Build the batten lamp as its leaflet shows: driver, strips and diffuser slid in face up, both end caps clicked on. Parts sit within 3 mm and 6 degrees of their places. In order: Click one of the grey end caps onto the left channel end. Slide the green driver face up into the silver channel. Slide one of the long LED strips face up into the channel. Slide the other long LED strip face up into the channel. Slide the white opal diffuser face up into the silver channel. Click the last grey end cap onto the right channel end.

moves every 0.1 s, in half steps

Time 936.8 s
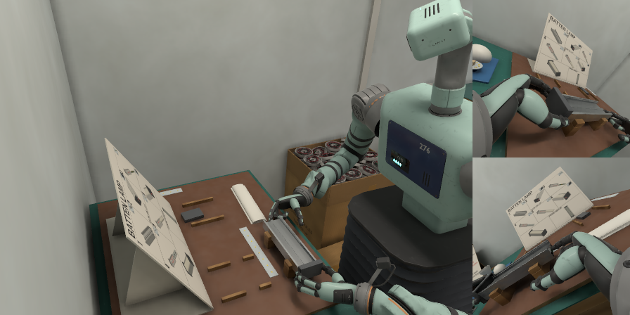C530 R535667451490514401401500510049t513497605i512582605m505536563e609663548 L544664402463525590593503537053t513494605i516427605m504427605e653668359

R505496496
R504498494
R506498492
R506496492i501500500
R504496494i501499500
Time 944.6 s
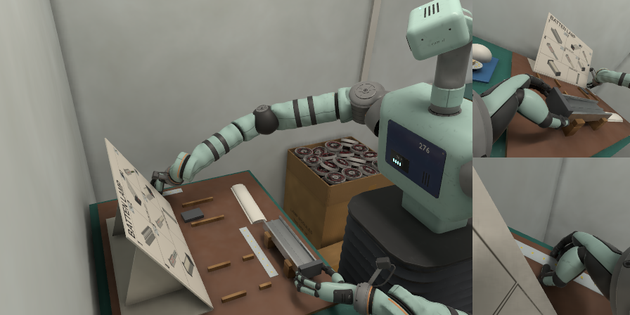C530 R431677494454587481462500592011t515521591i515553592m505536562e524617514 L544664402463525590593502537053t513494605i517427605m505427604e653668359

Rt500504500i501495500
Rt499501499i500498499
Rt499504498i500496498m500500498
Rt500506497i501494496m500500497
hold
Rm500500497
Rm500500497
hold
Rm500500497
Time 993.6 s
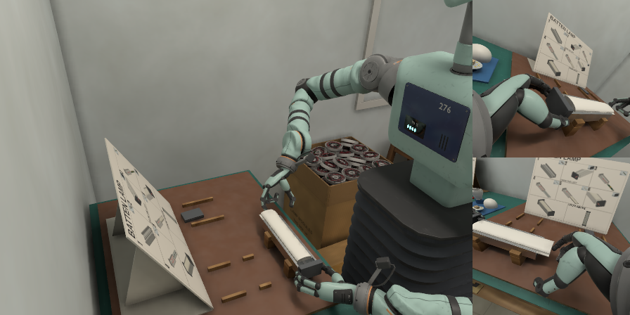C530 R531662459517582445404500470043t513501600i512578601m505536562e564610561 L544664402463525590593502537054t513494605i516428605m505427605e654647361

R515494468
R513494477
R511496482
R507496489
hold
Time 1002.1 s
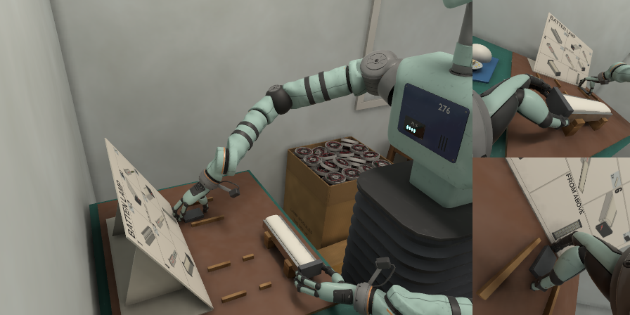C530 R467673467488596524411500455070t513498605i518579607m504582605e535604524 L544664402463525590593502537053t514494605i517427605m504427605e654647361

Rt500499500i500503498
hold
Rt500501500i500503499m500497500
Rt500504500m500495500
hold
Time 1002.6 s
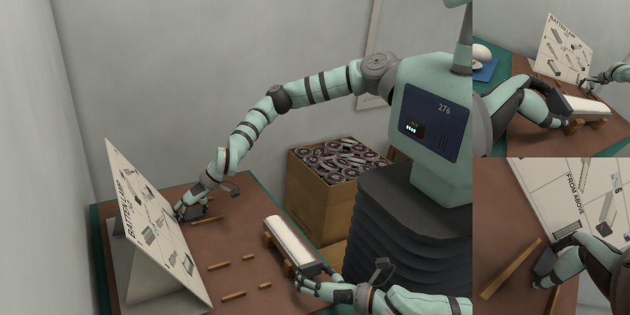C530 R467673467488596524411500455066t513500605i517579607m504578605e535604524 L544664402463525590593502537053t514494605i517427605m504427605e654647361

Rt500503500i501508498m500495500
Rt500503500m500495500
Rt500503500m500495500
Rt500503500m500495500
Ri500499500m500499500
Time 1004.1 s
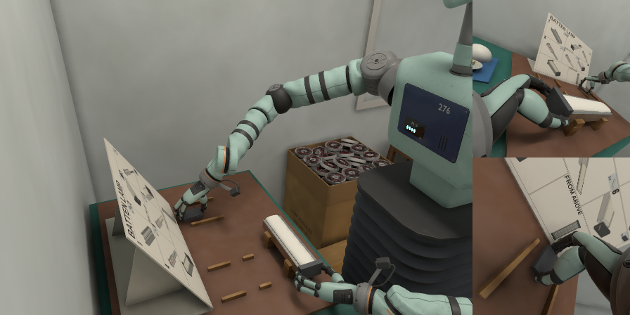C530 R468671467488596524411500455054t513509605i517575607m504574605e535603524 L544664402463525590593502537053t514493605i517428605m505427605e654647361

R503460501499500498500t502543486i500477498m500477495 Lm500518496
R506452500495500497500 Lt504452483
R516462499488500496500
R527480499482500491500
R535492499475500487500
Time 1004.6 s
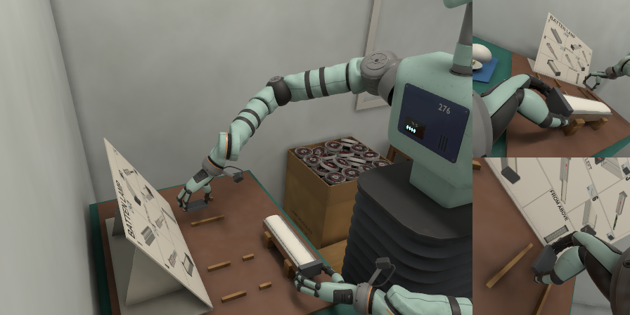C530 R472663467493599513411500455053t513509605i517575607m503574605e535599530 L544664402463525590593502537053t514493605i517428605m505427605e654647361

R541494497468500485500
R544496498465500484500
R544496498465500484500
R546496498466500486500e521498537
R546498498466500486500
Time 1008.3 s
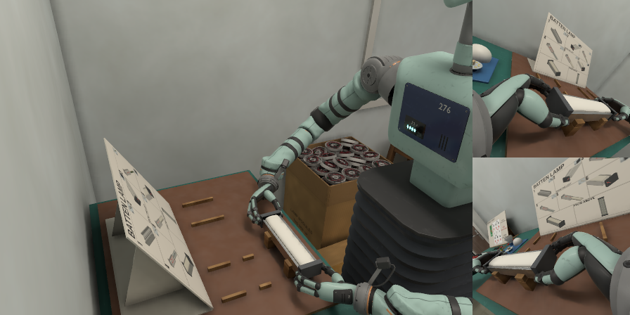C530 R524664453537532413408498460054t513508605i518575607m504574605e577633551 L544664402463525590593502537053t514493605i516428605m505427605e654647361

R505496490
hold
hold
hold
R506498494502502499500
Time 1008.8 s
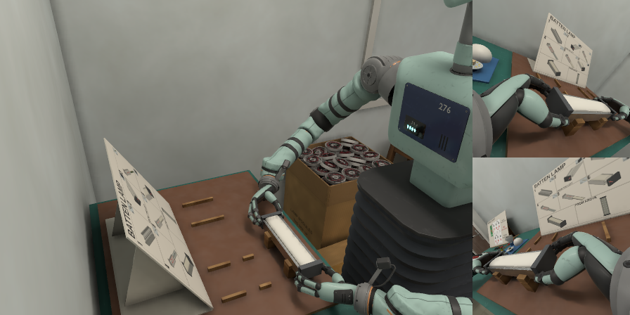C530 R524664452537531413408498460054t513508605i518575607m504574605e577633551 L544664402463525590593502537053t514493605i516428605m505427605e654647361

R508496487
R509496482500500500500
R510498480
R512498479
R511498477
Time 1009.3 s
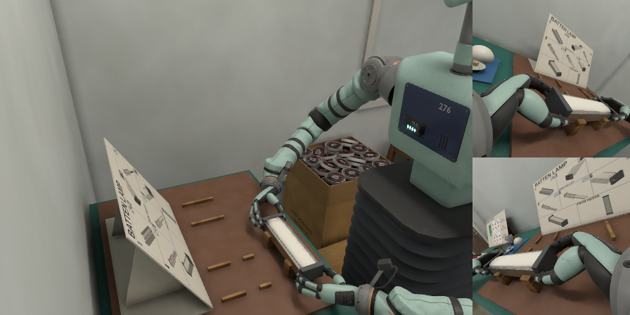C530 R526664449536532412408498461053t512509605i517575607m504574605e576632551 L544664401463525589593502538053t513493605i516428605m505427605e654646360

R511498477
R512498479i500475497m500479496 Li501531493m499517497
L498498513
hold
hold
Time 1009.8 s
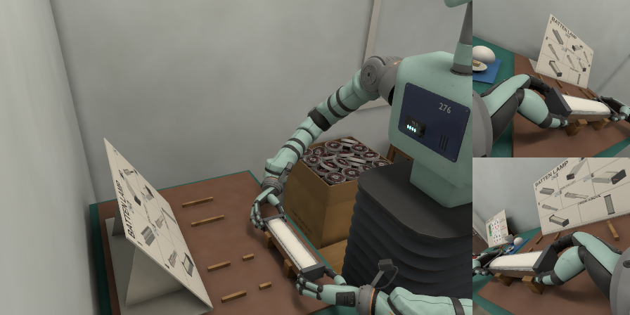C530 R526664448536532412408498462053t512508605i517574607m503574605e575632550 L545664400463525589593502538053t512493605i517428605m503427605e654646360

R508498493
R503498503
R499500511
R497498516
R497498516
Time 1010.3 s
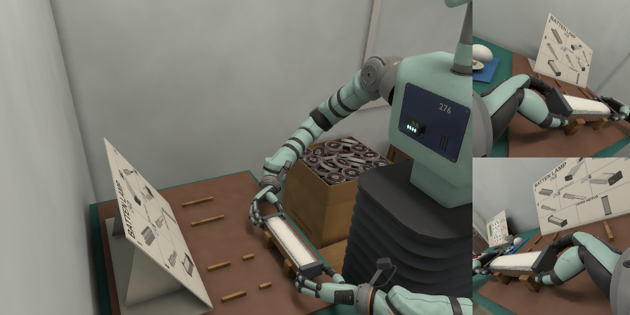C530 R525664451536532412408498461053t513508605i518574607m503574605e576632551 L544664402463525590593502537053t513493605i517428605m504427605e654646361

R497498511e497496505
R499498509
hold
R503498501
R503498497
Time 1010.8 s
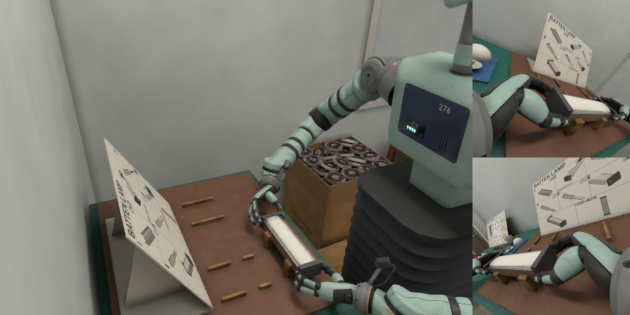C530 R525664451536532412408498461054t513508605i518574607m503574605e576632551 L544664402463525590593502537053t514493605i517428605m504427605e654647361

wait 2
Rt501534492i499482499m500484498 Lt502463491i500524496m500513498
Rt500512499i500494500m500495500 Lt500487499i500508500m500505500
Rt500499500i500501500m500501500 Lt500501500i500499500m500499500
Rt500499500i500501500m500501500 Lt500501500i500499500m500499500
Rt500498500i500501501m500501500 Lt500501500i500499500m500498500
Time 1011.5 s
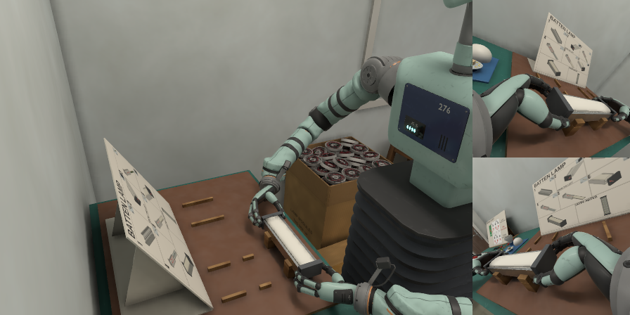C530 R525664451536532412408498461058t513506605i518577606m504576605e576632551 L544664402463525590593502537058t514496605i517425605m504425605e654647361

Rt500498500i500502501m500502500 Lt500501500i500498500m500498500
Rt500495499i500506500m500505500 Lt500505499i500495500m500495500
Rt500487499i500509498m500511500 Lt500510499i500489500m500490500
R502496499t500487499i500508498m500511500 Lt500512499i500490500m500487500
Rt500492500i500506498m500506500 Lt499508500i500492499
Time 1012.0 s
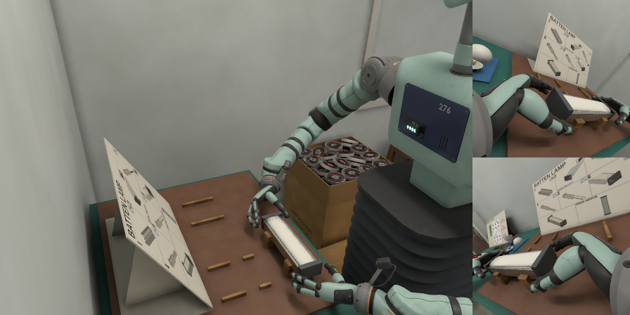C530 R525664451536532413408498461081t513493604i518586605m503587606e576632551 L544664402463525590593502537080t513507604i517413605m504413605e654647361

Ri500504499m500501500 Li500498500m500496500
Rm500498500 Lt500499500i500501500m500501500
Li500502501m500503500
Rt499501500 Lt500499500
Ri499500500
Ri499498501
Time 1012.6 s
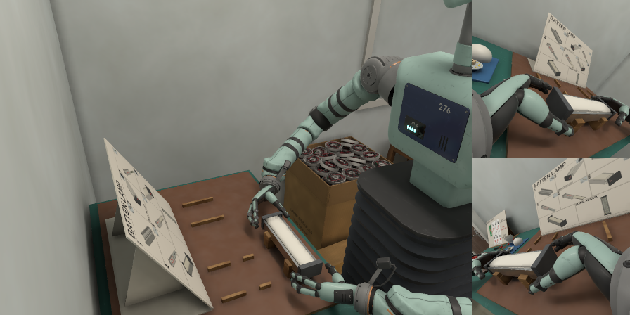C530 R525664451536532413408498461081t513493604i518589604m503586606e576632551 L544664402463525590593502537080t513507604i517414605m504414605e654647361

Ri500497501
Ri500497501
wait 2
R503496501 L503496497
R497496511 L506496487
R492494521 L513492475
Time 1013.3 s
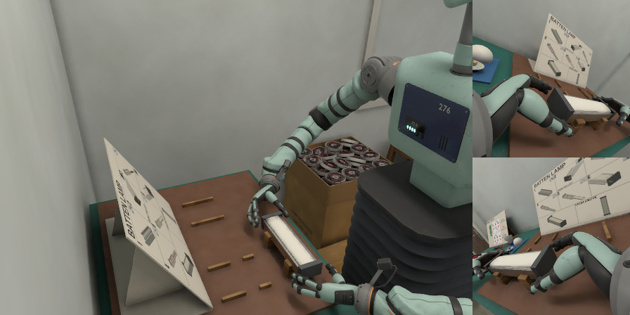C530 R524664452536532412408498461080t512493604i518585605m503586606e576632552 L545664401463525590593502537080t513507604i517414605m504414605e654646360

R492486532505500503500 L518484466495500497500
R490476541509500503500 L522476465488500496500
R494464540515500506500 L525464468480500492500e518464448
R497454537521500508500 L527452474475500489500e521470461
R500448538527500510500 L528444476470500487500
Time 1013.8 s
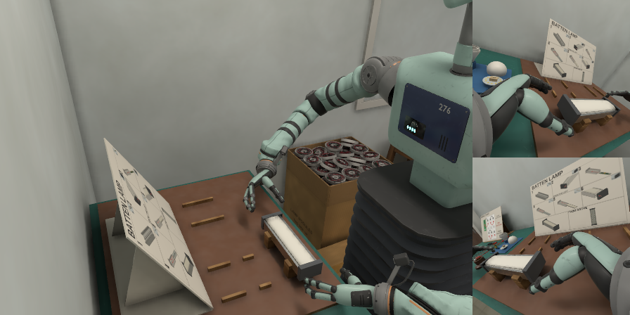C530 R522657462535544417408499461080t512493604i518585605m503586606e572618562 L551657392465540585593502537080t513507604i517414605m504414605e660639349

R502444539529500511500 L530444475468498485500
R502446539528500510500 L529446473470498485500
R501450535526500508500 L525450475472500486500
R502462525519498506500 L520464483480500490500
R501474515512500504500 L513476489488500496500
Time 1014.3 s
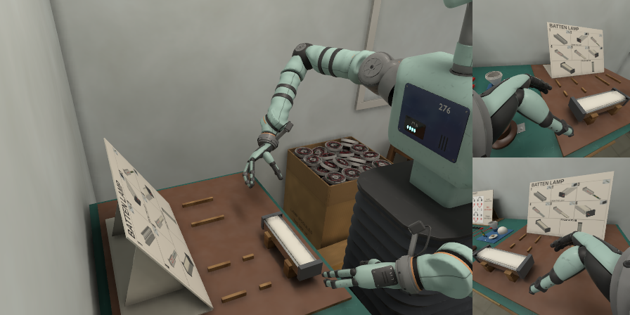C530 R522645472529565430408500462080t512493604i518585605m503586606e560580567 L557645385471565570592500538080t513507604i517414605m504414605e662633342

R503488508 L507486496493500498500
R503494503
hold
hold
hold
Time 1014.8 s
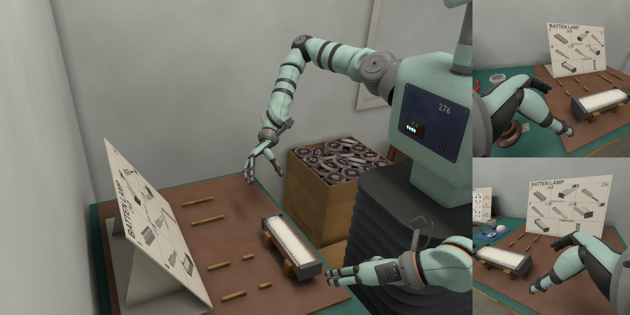C530 R522644474528567431408500462080t512493604i518585605m503586606e559575566 L558644384471567568592500539080t513507604i517414605m504414605e661632341

hold
hold
hold
hold
hold
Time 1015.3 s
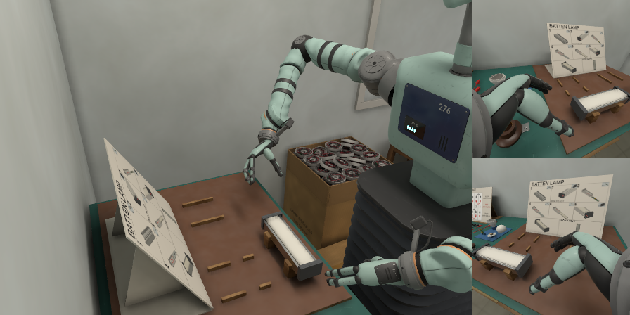C530 R522644473529567431408500462080t512493604i518585605m503586606e559575566 L558644384471567568592500538080t513507604i517414605m504414605e661632341

hold
hold
hold
hold
hold
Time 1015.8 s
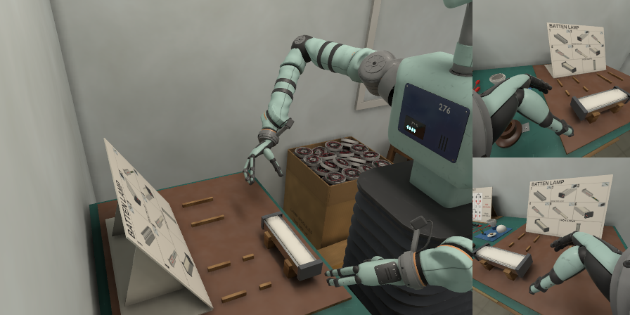C530 R522644473529567431408500462080t512493604i518585605m503586606e559575566 L558644384471567568592500538080t513507604i517414605m504414605e661632341

done
